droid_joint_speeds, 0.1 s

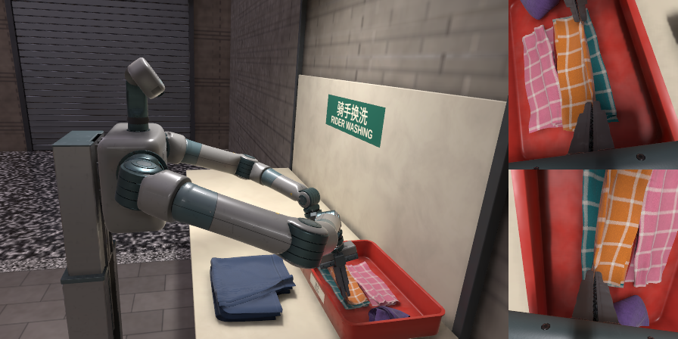R joints 77 30 -97 89 -120 76 -19, 711 -196 44, 28 -14 -95, 95 -9 29, 3. L joints 70 20 -86 78 -108 57 -40, 728 -7 44, 24 -37 -90, -95 10 -29, 2. Torso joints 752. Base. Camera 169 -1130 775, 21 93 -29, 98 -21 4

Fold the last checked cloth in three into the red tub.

[-0.01, 0.01, 0.00, 0.02, -0.01, 0.00, 0.01, 1.00, -0.02, 0.02, -0.02, 0.07, -0.10, -0.03, 0.08, 1.00, 0.000, 0.000, 0.000, 0.00]
